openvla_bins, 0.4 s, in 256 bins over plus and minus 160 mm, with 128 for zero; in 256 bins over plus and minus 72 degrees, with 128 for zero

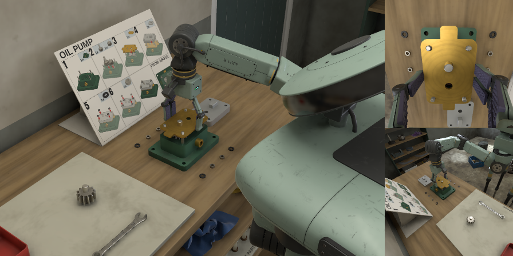R -24 -22 1338, -1 82 57, -82 -34 47, 90. Base. Camera 848, 1 -82 -57

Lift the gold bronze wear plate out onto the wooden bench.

130 107 114 128 128 128 170 128 128 128
